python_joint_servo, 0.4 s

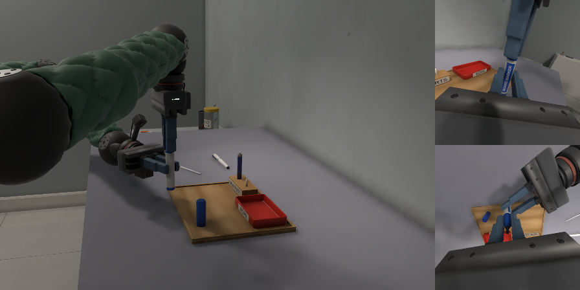R joints 96 30 -86 95 -85 97 -120, 803 -46 162, 0 -1 -100, -9 100 -1, 16. L joints 90 42 -106 112 117 18 148, 801 -44 111, 49 -87 0, -87 -49 0, 18. Torso joints 459. Camera 645 -961 411, 27 93 -26, 96 -28 1
right.servo_j([1.683, 0.523, -1.498, 1.660, -1.477, 1.697, -2.091])
right.gripper.move(0.016)
left.servo_j([1.575, 0.736, -1.852, 1.952, 2.045, 0.308, 2.578])
left.gripper.move(0.018)
torso.move(0.459)

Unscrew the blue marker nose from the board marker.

right.servo_j([1.672, 0.519, -1.482, 1.657, -1.486, 1.713, -2.861])
right.gripper.move(0.026)
left.servo_j([1.575, 0.737, -1.849, 1.953, 2.042, 0.307, 2.581])
left.gripper.move(0.000)
